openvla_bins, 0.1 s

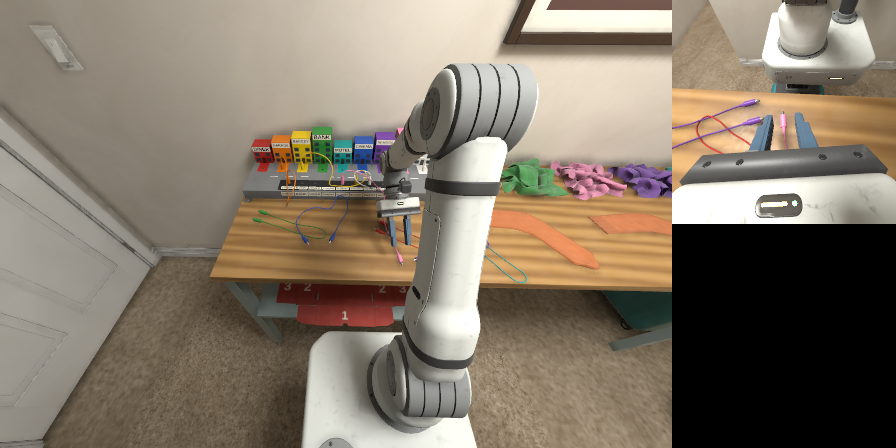R 184 50 637, 9 100 2, -99 10 -9, 30. Base. Camera 578, 0 -65 -76

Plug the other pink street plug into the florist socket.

128 129 129 128 128 128 70 128 128 128
